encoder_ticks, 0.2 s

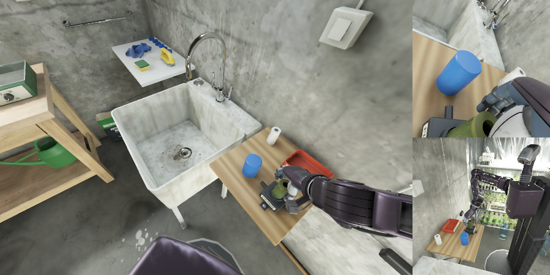R joints 103 40 -123 136 -142 52 -101, 393 -38 94, 0 0 -100, 79 61 0, 53, tips 13 7 105, 18 72 105, 3 73 105, -11 74 102, -23 75 92. Torso joints 713. Base. Camera 114 42 549, 52 37 -77, 58 -82 0
3221,2504,644,3597,437,2634,903,53,13,7,105,18,72,105,3,73,105,-11,74,102,-23,75,92,713,0,0,2048

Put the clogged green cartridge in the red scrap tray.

3207,2503,643,3592,422,2637,906,55,13,5,104,18,73,105,3,73,105,-11,74,102,-23,75,92,712,0,0,2048
